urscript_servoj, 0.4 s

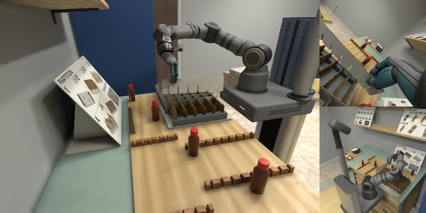R joints 56 66 90 87 -24 68 -65, 492 94 182, -1 18 -98, 4 98 18, 0, tips 13 33 104, 18 44 104, 4 43 103. Torso joints 582. Base. Camera 662 751 402, -15 -89 -44, -98 19 -5
servoj([0.9769, 1.1521, 1.5625, 1.5204, -0.4121, 1.1800, -1.1337])
rq_move(255)
set_thumb([0.013, 0.033, 0.104])
set_index([0.018, 0.044, 0.104])
set_middle([0.004, 0.043, 0.103])
set_torso([0.582])
set_base([0.000, 0.000, 0.0000])

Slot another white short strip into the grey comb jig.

servoj([0.9755, 1.1952, 1.5483, 1.5674, -0.4187, 1.1842, -1.2012])
set_thumb([0.014, 0.046, 0.099])
set_index([0.017, 0.038, 0.101])
set_middle([0.004, 0.038, 0.100])
